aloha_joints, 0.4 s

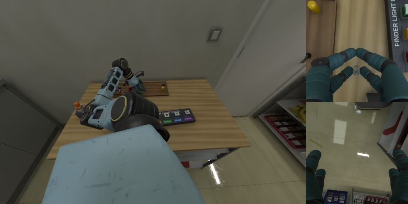R joints 128 50 -117 116 -67 83 149, 411 -181 273, 0 0 -100, 0 100 0, 112, tips 19 -66 131, 19 66 131, -19 66 131, -19 -66 131. L joints -47 27 85 101 80 -98 29, 147 625 145, 47 -8 -88, -19 -98 -1, 0, tips 19 5 130, 19 -9 130, -19 -14 131, -19 12 131. Torso joints 719. Base. Head 74 47. Camera 73 78 618, 18 65 -73, 96 -27 0
[-0.825, 0.475, 1.478, 1.762, 1.402, -1.703, 0.505, 0.00, 0.019, 0.005, 0.130, 0.019, -0.009, 0.130, -0.019, -0.014, 0.131, -0.019, 0.012, 0.131, 2.241, 0.866, -2.044, 2.023, -1.167, 1.453, 2.602, 1.00, 0.019, -0.066, 0.131, 0.019, 0.066, 0.131, -0.019, 0.066, 0.131, -0.019, -0.066, 0.131, 0.719, 0.000, 0.000, 0.000, 1.295, 0.825]

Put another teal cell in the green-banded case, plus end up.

[-0.816, 0.473, 1.302, 2.020, 1.474, -1.725, 0.498, 0.00, 0.019, 0.002, 0.129, 0.019, -0.005, 0.130, -0.019, -0.010, 0.129, -0.019, 0.008, 0.129, 2.241, 0.866, -2.044, 2.023, -1.166, 1.453, 2.601, 1.00, 0.019, -0.066, 0.131, 0.019, 0.066, 0.131, -0.019, 0.066, 0.131, -0.019, -0.066, 0.131, 0.719, 0.000, 0.000, 0.000, 1.292, 0.824]
